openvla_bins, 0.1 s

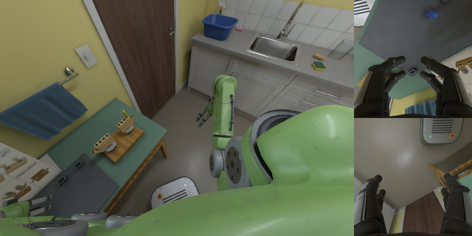R 195 4 698, 0 55 84, -93 30 -20, 126, tips 18 -74 147, 18 74 147, -18 74 147, -18 -74 147. L -581 369 513, -5 31 95, -98 16 -11, 32, tips 19 24 147, 18 -24 147, -18 -24 147, -18 24 147. Base. Camera 805, 0 -55 -84

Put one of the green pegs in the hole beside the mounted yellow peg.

128 128 128 128 128 128 255 128 128 128 128 128 128 128 128 128 128 128 128 132 144 121 128 124 123 65 128 128 128 128 128 128 128 128 128 128 128 128 128 128 128
